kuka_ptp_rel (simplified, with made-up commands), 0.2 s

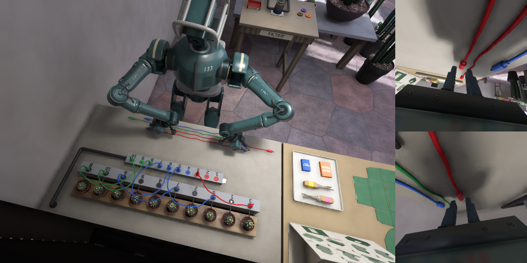R joints 91 22 -126 119 -98 103 12, 308 -227 831, -2 -72 -70, 100 -3 1, 22. L joints 96 47 -134 125 -118 100 -7, 327 352 831, 2 71 -71, -100 2 -1, 22. Torso joints 369. Base. Camera 897 107 1919, -49 -4 -87, -18 98 6

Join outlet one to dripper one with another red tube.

R: PTP_REL {A1 -0.78, A2 -0.38, A3 -0.43, A4 -0.82, A5 -0.65, A6 -0.47, A7 -0.01}
L: PTP_REL {A1 -1.10, A2 -0.66, A3 -0.10, A4 -1.15, A5 -0.53, A6 -0.68, A7 0.20}
